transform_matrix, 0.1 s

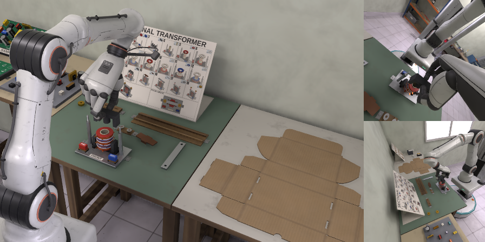R 458 2 140, 0 14 -99, -100 7 1, 9, tips 25 45 154, 25 86 156, 9 64 89, -14 60 80, -31 60 72. Base. Camera -479 -549 899, 77 24 -58, 33 -94 5
matrix: -0.075 -0.997 0.001 0.458 -0.988 0.074 0.138 0.002 -0.137 0.009 -0.990 0.140; gripper: 0.009; thumb: 0.025 0.045 0.154; index: 0.025 0.086 0.156; middle: 0.009 0.064 0.089; ring: -0.014 0.060 0.080; little: -0.031 0.060 0.072
base: 0.000 0.000 0.000

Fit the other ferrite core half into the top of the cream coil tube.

matrix: -0.111 -0.994 -0.006 0.448 -0.983 0.109 0.150 0.006 -0.149 0.023 -0.989 0.124; gripper: 0.000; thumb: 0.025 0.057 0.149; index: 0.027 0.073 0.150; ring: -0.014 0.061 0.079
